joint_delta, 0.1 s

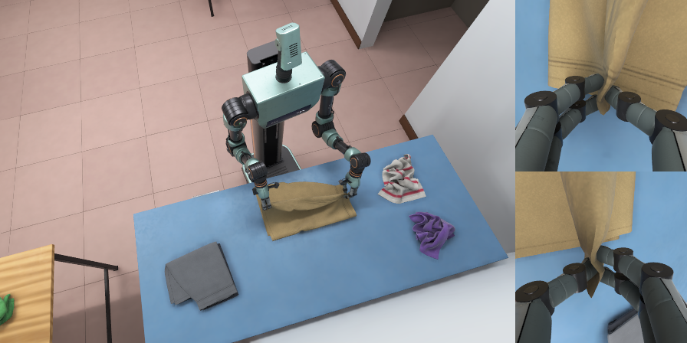R joints -9 4 140 0 -103 8, 417 -256 941, 47 -5 -88, 88 -10 47, 0, tips 0 -10 144, 12 2 146, -12 2 146. L joints 10 -5 108 8 -99 -2, 520 160 878, 31 -23 -92, -94 4 -33, 0, tips 0 12 144, 12 -5 147, -12 -5 147. Torso joints 735. Base. Camera 795 -421 2301, -38 14 -91, 41 91 -4

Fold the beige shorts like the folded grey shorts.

R454485515487527495500t500525486i500479488m500480488 L485502508503520495501t500474486i500522487m500522487 B500500500
